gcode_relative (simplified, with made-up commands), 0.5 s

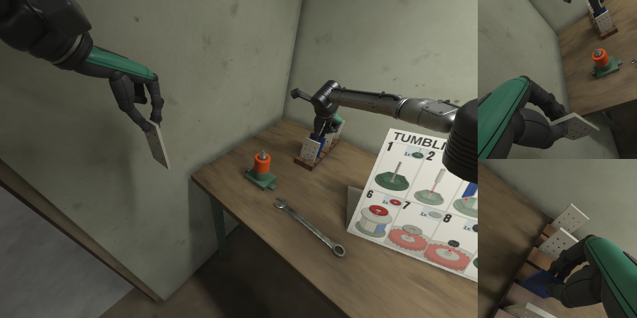R 701 -305 111, 0 0 -100, 71 -71 0, 4, tips 15 37 125, 24 56 126, 6 55 126, -10 40 66, -22 39 60. L 429 171 326, 1 0 -100, -86 50 -1, 1, tips 14 -38 125, 23 -52 126, 7 -56 126, -10 -43 56, -22 -42 51. Base. Head 0 36. Camera 124 0 497, 76 0 -65, 0 -100 0

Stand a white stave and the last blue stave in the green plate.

T1 G91 G1 X-0.7 Y-0.1 Z15.5 A0.0 B0.0 C0.0 S0.0
T1 M100 (thumb) 1.9 14.7 -5.1
T1 M100 (index) -1.7 -7.1 -2.8
T1 M100 (middle) 0.1 -3.9 -2.7
T1 M100 (ring) 0.1 -0.2 -5.2
T1 M100 (little) 0.8 0.5 -5.0
T2 G91 G1 X0.0 Y0.0 Z0.0 A0.0 B0.0 C0.0 S0.0
